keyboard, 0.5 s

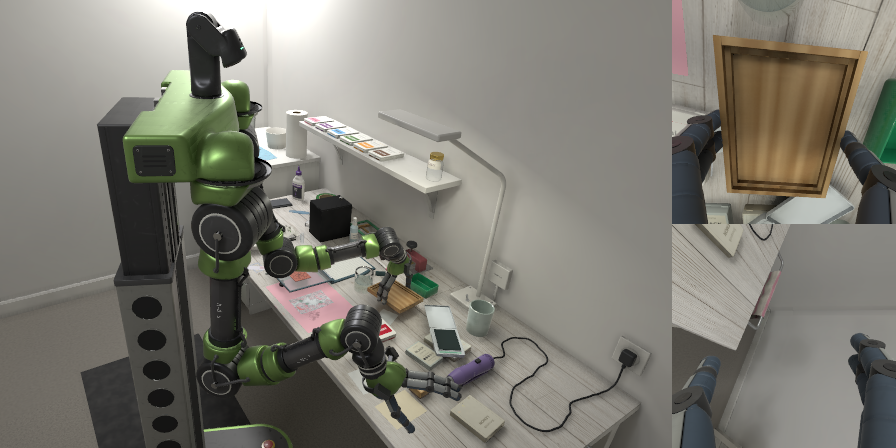R 237 782 701, 85 50 -19, 49 -87 -11, 126, tips 0 -75 146, 12 74 147, -12 74 147. L 260 965 1370, 1 100 0, 77 -1 63, 112, tips 0 64 146, 12 -65 147, -12 -65 147. Base. Camera 1024, 2 46 89, 100 -5 0

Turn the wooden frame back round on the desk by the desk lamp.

L> d19 r5 s2 q31 x15
